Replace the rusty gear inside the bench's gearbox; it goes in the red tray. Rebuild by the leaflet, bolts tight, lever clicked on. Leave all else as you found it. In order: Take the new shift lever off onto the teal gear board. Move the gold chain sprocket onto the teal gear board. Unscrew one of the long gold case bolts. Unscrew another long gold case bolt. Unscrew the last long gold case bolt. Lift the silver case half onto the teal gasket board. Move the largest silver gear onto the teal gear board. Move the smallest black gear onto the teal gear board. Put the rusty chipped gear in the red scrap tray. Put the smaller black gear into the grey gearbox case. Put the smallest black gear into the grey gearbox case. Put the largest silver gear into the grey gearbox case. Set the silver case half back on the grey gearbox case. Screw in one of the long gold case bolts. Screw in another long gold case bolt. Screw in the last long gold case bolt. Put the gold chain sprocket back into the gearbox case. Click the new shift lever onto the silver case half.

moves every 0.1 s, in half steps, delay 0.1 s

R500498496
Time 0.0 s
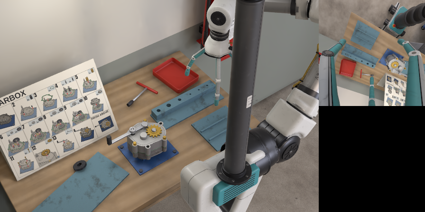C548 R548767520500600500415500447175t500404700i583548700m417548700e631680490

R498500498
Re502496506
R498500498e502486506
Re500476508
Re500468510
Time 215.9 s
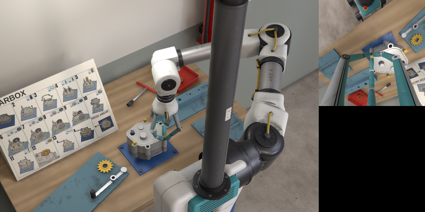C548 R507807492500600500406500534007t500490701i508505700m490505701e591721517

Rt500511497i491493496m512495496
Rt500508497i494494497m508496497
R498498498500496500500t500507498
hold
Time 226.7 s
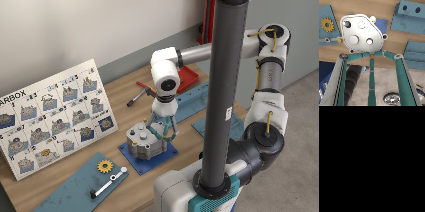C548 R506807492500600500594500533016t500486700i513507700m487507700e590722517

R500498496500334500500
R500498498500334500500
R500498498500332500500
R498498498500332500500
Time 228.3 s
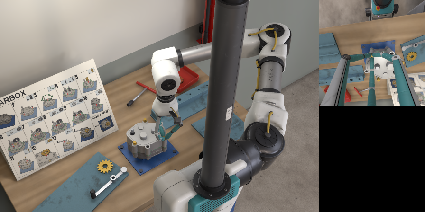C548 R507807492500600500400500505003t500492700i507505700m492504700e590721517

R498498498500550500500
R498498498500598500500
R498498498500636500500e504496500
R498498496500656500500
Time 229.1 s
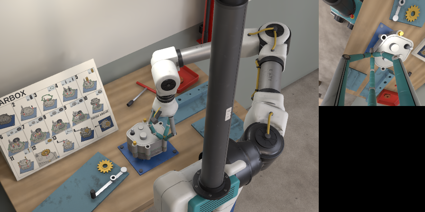C548 R507807492500600500454500589005t500491700i508504700m493506700e590720517

R498498498500668500500m510490495
R498498498500666500500
R498498496502666500500
R498498496502666500500e506494498
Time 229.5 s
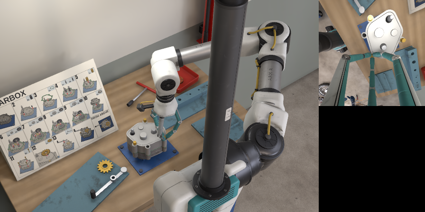C548 R507807492500600500541500591005t500492700i508505700m492506700e590718516

R500498496502668500500
R500498496500668500500
R500498498500668502500e510496496
R500498498500666500500
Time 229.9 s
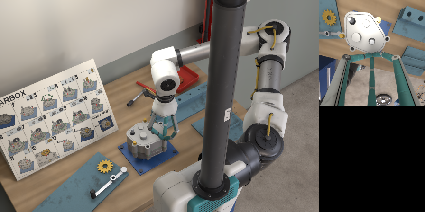C548 R507807492500600500597500525002t500494699i507504700m493504699e590718516

R500498496500666500500e504488496
R500498496500666500500
R498498496500668500500i490495496m509495497
R498498496500668500500e506494498
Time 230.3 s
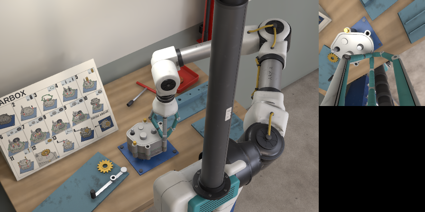C548 R507807492500600500580500440001t500494699i507503700m494503699e590716516

R500498496500668500500t500507498
R500502496500666500500
R500502496500666500500e506494498
R500502496500666500500
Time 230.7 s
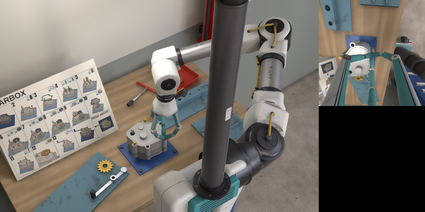C548 R506807492500600500503500400000t500495699i507502700m496503699e590715516

R500502496500666500500e502488496
R500504496500660500500
R500504496498618500500
R500506496498570500500
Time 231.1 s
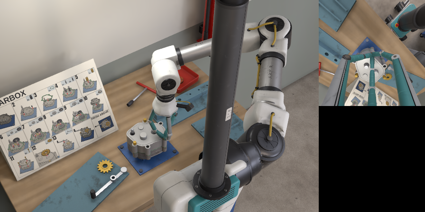C548 R507807493500600501425500434000t500495699i508501700m496504699e589713515

hold
hold
hold
hold
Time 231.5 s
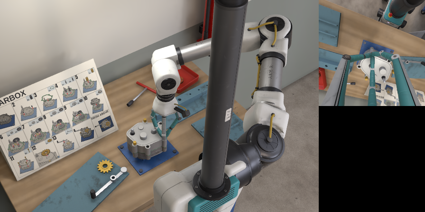C548 R507806493500600500408500460000t500495699i508500699m496505699e589712515

R498498498
hold
hold
hold
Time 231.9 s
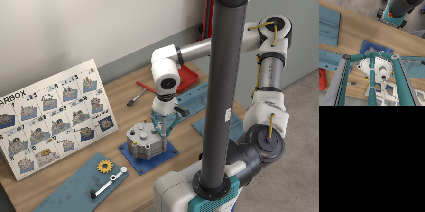C548 R507806492500600500408500460000t500495699i507501699m496504699e589712515

R500498498500500500500
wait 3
R498500496500494500500
R498504496502466500500t500505498i492498497m505495497
R498508496502430500500t500499499i498501499m499498499
R498510496502392500500t500493500i504505500m493502500
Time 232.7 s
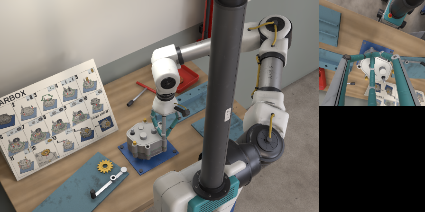C548 R507806492500600500410500457000t500495699i507502699m496504699e589712515

R498510496500364500500t500491501i506505501m492503501e508516502
R498508498500348500500t500490502i507505501m492504501e506512500
R500506498500342500500t500490502i504502500m496502500e510514500
R500500498500340500500t500497500i501501500m499501500
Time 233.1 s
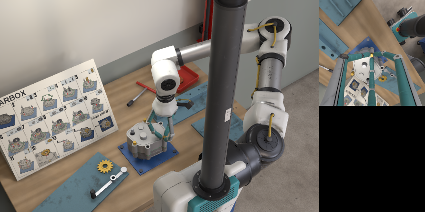C548 R506807492500600500453500412014t500486700i512507700m488507699e589714516

R500498496500348500500t500503500i497498500m503499500
R500498498500386500500t500505500i496498500m504498500e506506498
Rt500505500i495497500m504498500
Rt500506500i495497500m504498500
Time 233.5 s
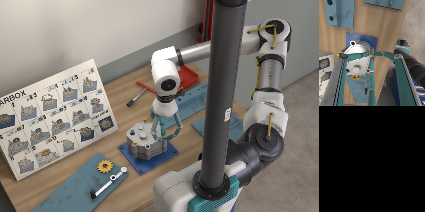C548 R507808492500600500531500405013t500486700i511506700m489506699e590716516

R498496496502490500500t500505500i495497500m504498500
Rt500502500i499500500m504497500
Rt500505498i493496497m506496498
R498498498500500500500t500509496i487493494m510493495
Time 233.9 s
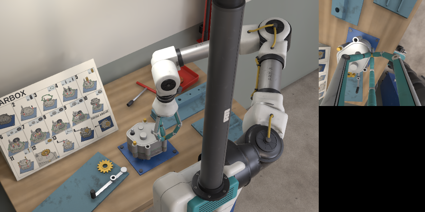C548 R507807492500600500543500410005t500491700i508504700m492505700e589715516

R500498498500504500500t500511496i485492494m512493494
R500498498500522500500
R500498496500544500500m512492495
R500498496500568500500i485493494m512491495
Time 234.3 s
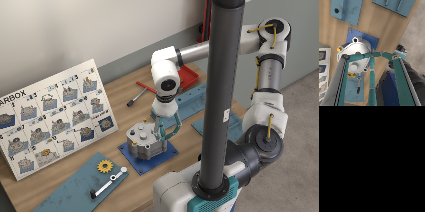C548 R506807492500600500538500408004t500492699i508504700m494505699e589715516

R500498496500586500500i484494494m511490495
R500498496500598500500i484493494m511491495
R500500496500604500500
R500500496500604500500t500511496i482495493m510490495e504494498
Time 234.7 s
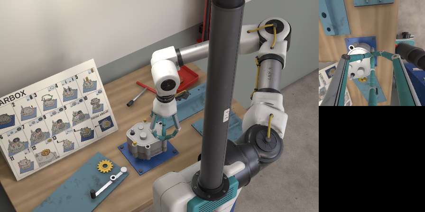C548 R506807492500600500494500400003t500492699i509501700m496506699e589715516

R502500496500606500500t500513495i479495492m511487494
R502500496500606500500t500515494i476495491m511485493
R498500496500604500500i478497492m511483493
R496500496500594500500i479499492m510481492
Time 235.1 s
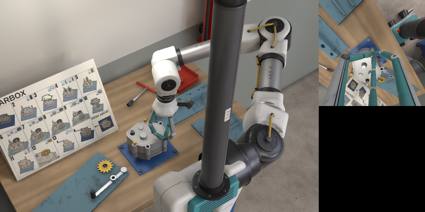C548 R507807492500600500441500419005t500492699i509498699m498509699e589714516

R496498496500578500500i478501492m508479493e502494498
R498498496500552500500i477503492m507478493
Ri476505492m507477493
R498498494500512500500
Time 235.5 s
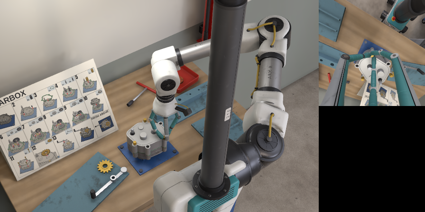C548 R507808493500600500415500448005t500492699i509496699m498509698e589713515

Ri476507493m507476493
hold
hold
R496496496t501512496i486499495m510488495
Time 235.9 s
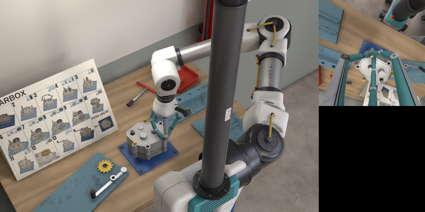C548 R507808492501600500413501451005t500491699i508496699m497509699e589713515

R496494498t500504499i495502499m503494499
Rt500499500i502499500m501500499
R494490498t500499500i503501500m499500500
R496474498t500499500i502501500m498500500
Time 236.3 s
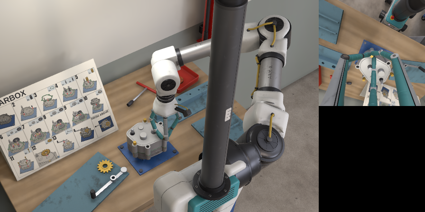C548 R507807492501600500413500451008t500489700i510496699m497510699e589713515

R496454498500496502500t500499499i502502500m498501500
R496440500500474500500t500496499i505504500m495501500
R494438504500446500500t500497500i503507500m494499500
R490450508500408500500i501507500m494498500
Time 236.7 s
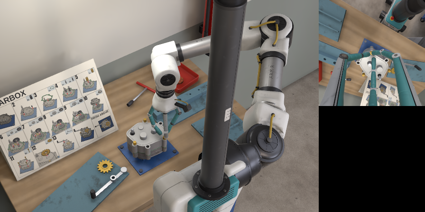C548 R506801492500600500416500446013t500486699i513499699m493511699e590711515

R486466514500378500500i499505500m496497500e504498498
R484482516500358500500i499503500
R484490518502348500500
R482494516500344500500
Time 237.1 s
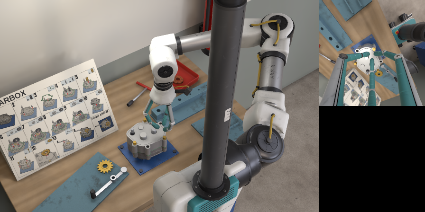C548 R504796495500600500464500407015t500486700i513506699m488507699e590710514

R482498516502344500500e492516506
R482498518502344500500
R482498516502342500500
R482498518500342500500
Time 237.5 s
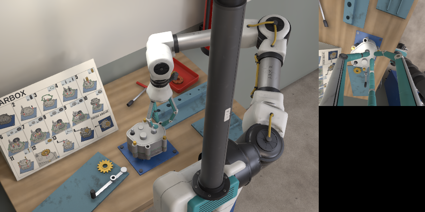C548 R501796498500600500546500411015t500486700i512507699m488507699e588713516

R482498516500342500500e494518506
R482498518500344500500e490512504
R484498516502342500500e492512504
R484498516502342500500e492512504
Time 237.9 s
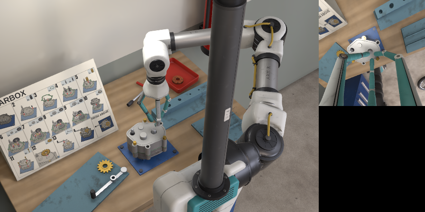C548 R499796501500600500597500475015t500486700i512507699m488507699e586715517

R484498518500342500500
R482498518500342500500
R482498518500344500500
R482498518500342500500e492514504
